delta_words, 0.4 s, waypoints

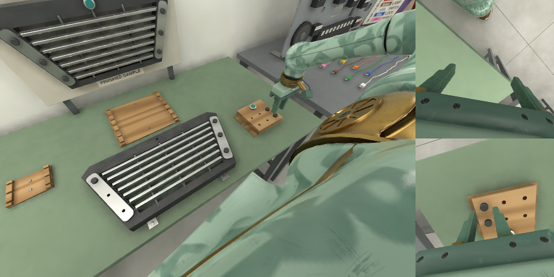R 282 469 510, 2 100 2, -83 2 -55, 32. L -415 412 -115, 0 100 0, -46 0 -89, 110. Base. Head -44 53. Camera 544, 0 80 61, 100 0 0

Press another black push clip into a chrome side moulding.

R right 2 down 1 away 1 tipaway 0 L right 0 open 1 B500500500 E500500
